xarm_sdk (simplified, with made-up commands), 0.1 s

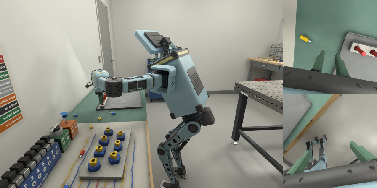R 307 -303 331, 0 0 -100, 0 -100 0, 110. L 478 402 101, -1 0 -100, 55 -84 0, 29. Base. Camera -337 1185 528, 48 -81 -33, -87 -49 -4
right.set_servo_cartesian([307.3, -302.5, 331.0, -179.8, 0.0, 0.0])
right.set_gripper_position(850)
left.set_servo_cartesian([478.5, 402.4, 100.6, -179.8, 0.5, 33.1])
left.set_gripper_position(222)
base.move(0.0, 0.0, 0.0)

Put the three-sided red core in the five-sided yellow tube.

right.set_servo_cartesian([307.2, -302.8, 331.1, -179.8, 0.0, 0.0])
left.set_servo_cartesian([524.7, 347.1, 101.6, -179.9, 0.0, 33.6])
